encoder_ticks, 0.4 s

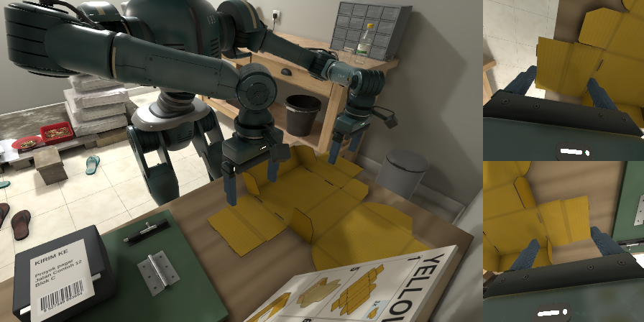R joints 105 27 -110 86 -76 76 55, 517 -116 938, 3 3 -100, 0 -100 -3, 100. L joints 65 40 -61 85 -108 99 39, 520 240 878, -1 -2 -100, 1 -100 2, 98. Torso joints 363. Base. Camera 797 -393 1286, -61 53 -59, 64 77 3
3238,2354,796,3025,1180,2909,2679,100,2788,2505,1349,3017,814,3177,2493,98,363,0,0,2048

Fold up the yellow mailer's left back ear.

3218,2147,808,2835,1106,2863,2724,56,2846,2384,1331,2824,794,3164,2430,74,363,0,0,2048
